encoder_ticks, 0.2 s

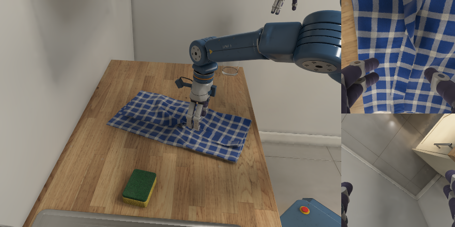R joints 111 4 3 3 -109 -91, 690 -255 226, -4 7 -100, 5 100 7, 126, tips 0 -75 146, 12 74 147, -12 74 147. L joints 158 53 95 -56 -65 120, 487 487 67, -1 2 -100, 42 -91 -2, 64, tips 0 46 146, 12 -35 147, -12 -35 147. Torso joints 705. Camera -14 1048 646, 60 -53 -60, -65 -76 2
3315,2096,2085,2078,804,1018,126,0,-75,146,12,74,147,-12,74,147,3851,2648,3134,1410,1311,3413,64,0,46,146,12,-35,147,-12,-35,147,705

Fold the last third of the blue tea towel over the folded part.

3327,2096,2107,2077,815,1018,126,0,-75,146,12,74,147,-12,74,147,3832,2633,3113,1439,1322,3385,47,0,37,146,12,-26,147,-12,-27,147,705
